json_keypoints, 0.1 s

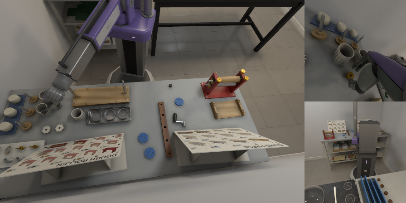R 664 -248 894, 0 0 -100, -34 -94 0, 30, tips 15 25 121, 24 69 123, 6 71 123, -9 31 78, -18 32 70. Base. Camera 933 317 1705, -44 -1 -90, -16 98 7
{"arm": {"points": [664.0, -247.8, 1014.4, 672.3, -224.2, 894.4, 655.3, -271.2, 894.4], "thumb": [15.2, 25.2, 121.3], "index": [23.6, 69.4, 123.0], "middle": [6.3, 70.9, 122.5], "ring": [-8.7, 31.4, 78.0], "little": [-18.1, 32.2, 70.0]}, "base": [0.0, 0.0, 0.000]}

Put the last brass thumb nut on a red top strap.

{"arm": {"points": [663.4, -247.9, 998.4, 670.0, -228.9, 878.4, 656.3, -266.8, 878.5], "thumb": [15.7, 29.4, 120.8], "index": [23.6, 67.2, 122.4], "middle": [6.3, 67.5, 122.0], "ring": [-8.7, 30.8, 76.2], "little": [-17.5, 32.3, 69.2]}, "base": [0.0, -0.2, 0.000]}
